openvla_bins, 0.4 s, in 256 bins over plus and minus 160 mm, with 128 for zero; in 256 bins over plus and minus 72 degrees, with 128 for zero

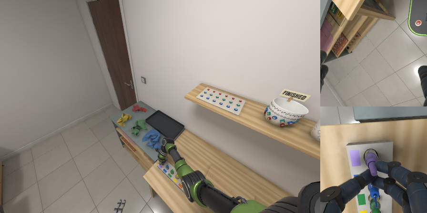R 28 480 935, 6 72 69, 65 -56 52, 0, tips 0 -5 144, 12 10 147, -12 2 144. L -217 608 572, 3 36 93, -4 93 -36, 126, tips 0 75 145, 12 -74 147, -12 -74 147. Base. Camera 1845, 0 -76 -65

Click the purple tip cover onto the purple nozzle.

128 126 126 128 128 128 21 128 113 132 128 140 131 128 140 131 128 128 128 128 128 128 255 128 128 128 128 128 128 128 128 128 128 128 128
